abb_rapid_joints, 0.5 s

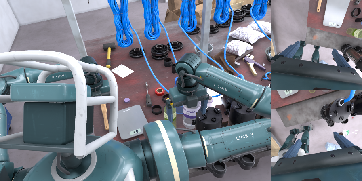R joints 55 106 -25 139 -61 102 -138, 228 -349 387, 0 0 -100, 0 -100 0, 110. L joints 117 4 -106 87 -62 79 -103, 413 -56 344, 0 0 -100, 0 -100 0, 110. Torso joints 469. Camera -281 -129 992, 75 -8 -65, -22 -97 -13
T_ROB_R: MoveAbsJ [54.7,105.6,-25.4,139.0,-60.7,102.1,-138.3], vmax, fine, tool0;
T_ROB_R: g_MoveTo 110.0;
T_ROB_L: MoveAbsJ [117.2,3.5,-106.0,87.2,-61.6,78.7,-103.0], vmax, fine, tool0;
T_ROB_L: g_MoveTo 110.0;
Set_torso [469.0];

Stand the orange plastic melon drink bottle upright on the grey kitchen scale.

T_ROB_R: MoveAbsJ [55.0,106.4,-27.3,139.8,-61.6,100.6,-138.7], vmax, fine, tool0;
T_ROB_L: MoveAbsJ [116.7,3.5,-106.5,87.7,-62.1,77.9,-102.7], vmax, fine, tool0;
Set_torso [488.7];
